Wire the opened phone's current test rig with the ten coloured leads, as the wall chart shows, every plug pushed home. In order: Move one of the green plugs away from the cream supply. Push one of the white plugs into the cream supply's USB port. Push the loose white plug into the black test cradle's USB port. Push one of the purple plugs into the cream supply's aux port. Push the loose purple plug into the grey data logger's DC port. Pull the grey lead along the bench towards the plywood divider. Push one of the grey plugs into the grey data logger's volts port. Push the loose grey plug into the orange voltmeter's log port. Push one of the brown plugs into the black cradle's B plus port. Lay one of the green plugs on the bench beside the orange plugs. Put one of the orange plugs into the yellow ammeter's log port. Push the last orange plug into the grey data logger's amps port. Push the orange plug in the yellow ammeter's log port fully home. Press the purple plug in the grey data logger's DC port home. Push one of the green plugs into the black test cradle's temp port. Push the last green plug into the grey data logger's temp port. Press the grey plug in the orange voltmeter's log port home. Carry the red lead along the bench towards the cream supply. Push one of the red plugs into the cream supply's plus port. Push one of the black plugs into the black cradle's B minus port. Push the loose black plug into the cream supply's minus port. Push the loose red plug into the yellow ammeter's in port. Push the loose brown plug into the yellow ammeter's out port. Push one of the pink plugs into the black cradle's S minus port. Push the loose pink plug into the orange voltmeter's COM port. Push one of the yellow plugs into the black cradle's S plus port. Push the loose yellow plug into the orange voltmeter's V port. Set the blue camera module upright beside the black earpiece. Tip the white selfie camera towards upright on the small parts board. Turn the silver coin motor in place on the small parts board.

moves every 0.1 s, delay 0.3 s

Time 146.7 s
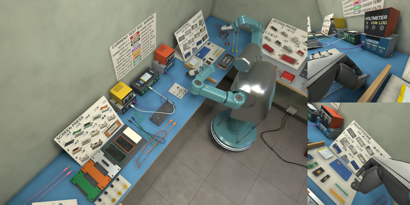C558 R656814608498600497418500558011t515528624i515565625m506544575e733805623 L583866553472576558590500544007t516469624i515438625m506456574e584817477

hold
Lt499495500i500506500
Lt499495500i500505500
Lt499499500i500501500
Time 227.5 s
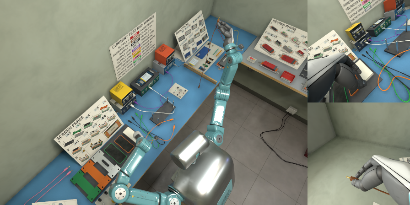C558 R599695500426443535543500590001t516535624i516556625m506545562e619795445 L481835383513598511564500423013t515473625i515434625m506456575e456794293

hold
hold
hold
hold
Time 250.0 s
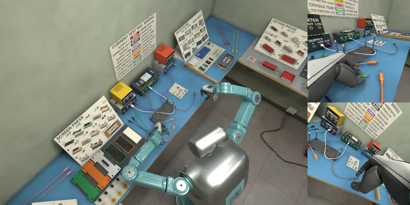C558 R594814453497600498442500581011t515529624i516565626m507544575e672804442 L525866418559577526540500408000t516464624i516442625m507455562e466823322

Lt501502500i500498500
Lt500503500i499497500
Lt500506500i499495500m500501504
Lt499505500i499495500
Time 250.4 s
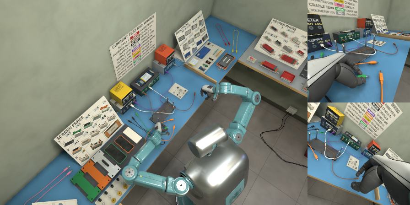C558 R594814453497600498442500581011t515529624i516565626m507544575e672804442 L525866418559577526540500408004t516466625i516440626m507455562e466823322

Li500497500m500501508
Lm500500505
hold
Lm500500502
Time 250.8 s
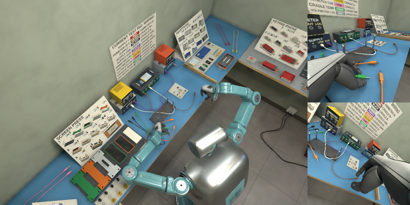C558 R594814453497600498442500581011t515529624i516565626m507544575e672804442 L525866418559577526540500408011t516471625i515435626m507456567e466823322

Lm499500502
hold
L500497500m500500502
L501490499m500500502e500491500
L501482499m500500502e500485499
L502476499m500500502
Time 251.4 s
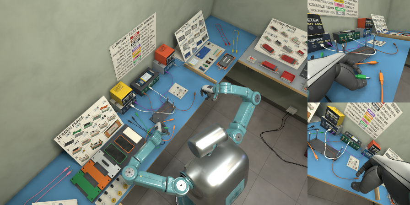C558 R594814453497600498442500581011t515529624i516565626m507544575e672804442 L525865417559577526540500408011t515472625i515435626m506456572e466823322

L504476505499501501500
L509481515499502503500
L512487524498503504500
L514492528498503505500
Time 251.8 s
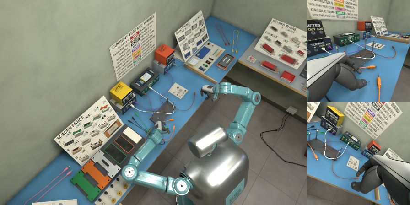C558 R594813453497600498442500581011t515529624i516565626m507544575e672804442 L526857418558577525540500408011t515472625i515435626m506456574e467817322

L513495526498503505500
L510497520499502504500
L506498513
L503499506500500501500
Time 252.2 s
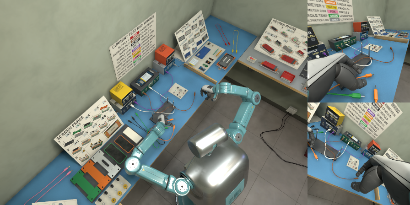C558 R594814453497600498442500581011t515529624i516565626m507544575e672804442 L531853428554582520536500407011t515472625i515435626m506456574e472812335

hold
hold
hold
L501507502
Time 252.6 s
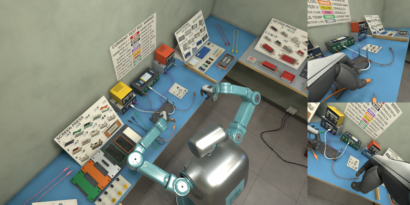C558 R594814453497600498442500581011t515529624i516565626m507544575e672804442 L533852432552583520535500406011t515472625i515435626m506456574e474811339

L503513505500500501500
L505520508e505506511
L506523509499499501500
L505521507
L504516504
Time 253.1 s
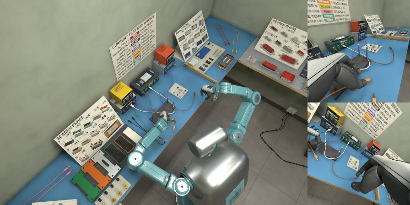C558 R594814453497600498442500581011t515529624i516565626m507544575e672804442 L534856433552583519535500406011t515472625i515435626m506456574e475813342

L503512502
L502510501
L501506500
hold
